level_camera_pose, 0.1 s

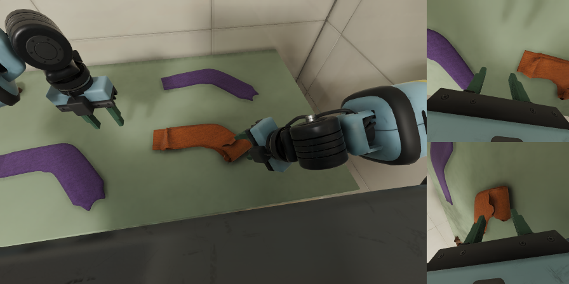R 87 406 239, -38 81 45, 54 59 -60, 55. L -275 360 285, 1 100 0, 99 -1 15, 50. Base. Head -8 58. Camera 1283, 0 85 53, 100 0 0
R522601310462581545554559440055 L431590321501600500599499515050 B500500500 E500500

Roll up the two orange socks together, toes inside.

R522603310465584541556554437055
